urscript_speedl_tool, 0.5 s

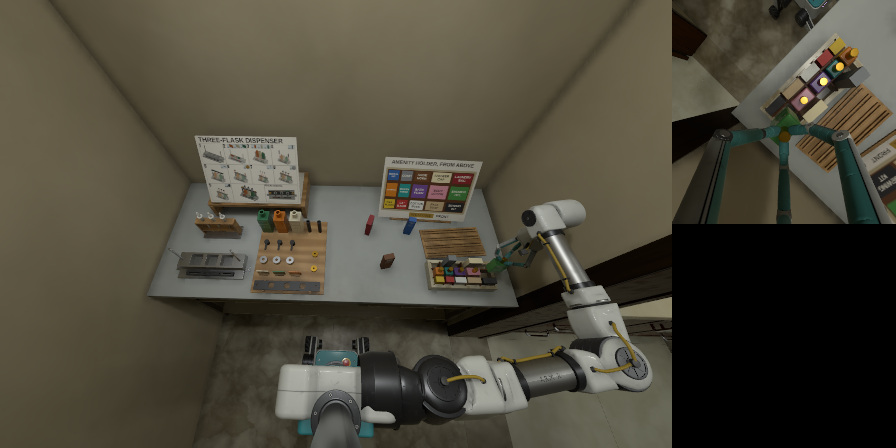R 626 901 362, -1 100 -7, -25 6 97, 11, tips 0 -12 199, 11 7 199, -10 6 199. Base. Camera 1098, -1 87 50, 100 1 0

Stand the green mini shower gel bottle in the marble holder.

speedl(in_tool([-0.001, 0.003, 0.072, -0.01, 0.00, 0.01]), a=5)
rq_move(233)
set_thumb([0.000, 0.000, 0.000])
set_index([0.000, 0.000, 0.000])
set_middle([0.000, 0.000, 0.000])
set_base([0.000, 0.000, 0.000])
